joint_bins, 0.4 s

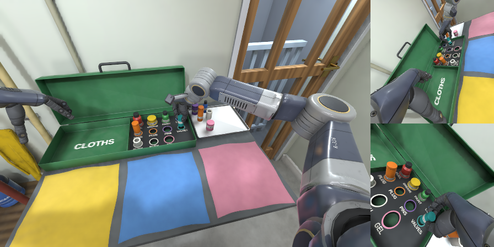R joints 33 93 -86 81 73 -62 32, 610 -102 78, 0 0 -100, 94 34 0, 17, tips 15 29 124, 24 62 125, 6 59 125, -10 43 56, -22 42 51. L joints 55 82 -42 83 88 -102 -21, 502 296 202, -1 0 -100, -71 71 0, 96, tips 15 12 123, 21 -106 124, 4 -106 125, -13 -107 122, -28 -104 102. Torso joints 511. Base. Head -12 42. Camera 116 -16 499, 72 -15 -67, -21 -98 0

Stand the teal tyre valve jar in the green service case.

128 126 127 128 126 129 129 7 128 128 128 128 128 128 128 128 128 128 128 128 128 128 128 128 128 128 128 128 128 128 255 128 128 128 128 128 128 128 128 128 128 128 128 128 128 128 128 128 128 128 128 128
